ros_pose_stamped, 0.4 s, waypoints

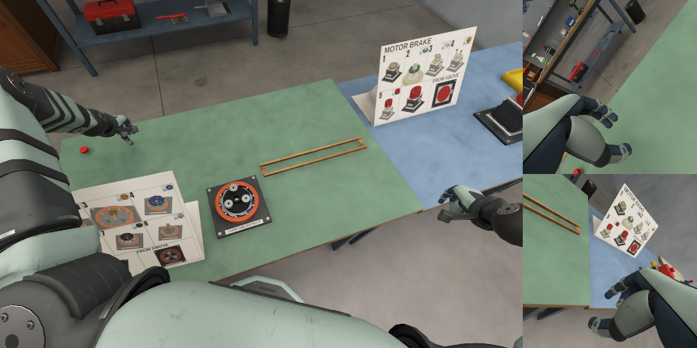R 420 -381 173, 1 0 -100, 98 -18 1, 20, tips 12 16 104, 13 62 105, 5 36 62, -8 34 55. L 520 554 93, 0 0 -100, -89 -45 0, 34, tips 13 -16 104, 20 -62 105, 6 -62 105, -8 -34 55. Base. Head 12 60. Camera 120 15 717, 49 10 -87, 21 -98 0
right_pose: {position: {x: 0.4205, y: -0.3809, z: 0.1727}, orientation: {x: 0.767, y: 0.642, z: 0.004, w: 0.004}}
right_gripper: {position: 0.0202}
right_thumb: {thumb_x: 0.0125, thumb_y: 0.0165, thumb_z: 0.1041}
right_index: {index_x: 0.0127, index_y: 0.0622, index_z: 0.1051}
right_middle: {middle_x: 0.0055, middle_y: 0.0363, middle_z: 0.0620}
right_ring: {ring_x: -0.0082, ring_y: 0.0339, ring_z: 0.0551}
left_pose: {position: {x: 0.5198, y: 0.5542, z: 0.0930}, orientation: {x: 0.853, y: -0.523, z: 0.001, w: 0.002}}
left_gripper: {position: 0.0336}
left_thumb: {thumb_x: 0.0125, thumb_y: -0.0161, thumb_z: 0.1043}
left_index: {index_x: 0.0199, index_y: -0.0623, index_z: 0.1051}
left_middle: {middle_x: 0.0055, middle_y: -0.0622, middle_z: 0.1051}
left_ring: {ring_x: -0.0080, ring_y: -0.0336, ring_z: 0.0550}
base: {forward: 0.0000, left: 0.0000, turn_left: 0.000}
head: {pan: 0.209, tilt: 1.048}

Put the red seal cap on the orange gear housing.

right_pose: {position: {x: 0.4204, y: -0.3806, z: 0.1728}, orientation: {x: 0.767, y: 0.642, z: 0.004, w: 0.003}}
right_gripper: {position: 0.0206}
right_thumb: {thumb_x: 0.0126, thumb_y: 0.0164, thumb_z: 0.1041}
right_index: {index_x: 0.0128, index_y: 0.0615, index_z: 0.1051}
right_middle: {middle_x: 0.0055, middle_y: 0.0362, middle_z: 0.0620}
right_ring: {ring_x: -0.0081, ring_y: 0.0341, ring_z: 0.0549}
left_pose: {position: {x: 0.4845, y: 0.6290, z: 0.0890}, orientation: {x: 0.853, y: -0.522, z: 0.001, w: 0.002}}
left_gripper: {position: 0.0333}
left_thumb: {thumb_x: 0.0120, thumb_y: -0.0156, thumb_z: 0.1044}
left_index: {index_x: 0.0198, index_y: -0.0630, index_z: 0.1053}
left_middle: {middle_x: 0.0050, middle_y: -0.0627, middle_z: 0.1052}
left_ring: {ring_x: -0.0081, ring_y: -0.0342, ring_z: 0.0548}
base: {forward: -0.0001, left: 0.0000, turn_left: 0.000}
head: {pan: 0.207, tilt: 1.048}
